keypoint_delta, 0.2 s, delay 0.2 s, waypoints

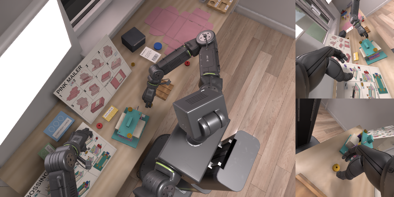R 42 1127 447, 1 100 0, -38 0 -93, 40, tips 13 13 105, 20 66 105, 5 66 105, -8 34 56, -18 33 50. L -227 854 161, 0 100 0, -17 0 -99, 40, tips 12 -13 104, 20 -66 105, 6 -66 105, -8 -34 55, -18 -33 50. Base. Camera 1178, 2 92 38, 100 -2 0

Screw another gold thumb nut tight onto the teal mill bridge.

R500502500502500504498500496t500500500i500500500m500501500r500500499l500500500 L499500500501501504500501496t500501500i500500500m500500500r500500500l500500500 B500499500
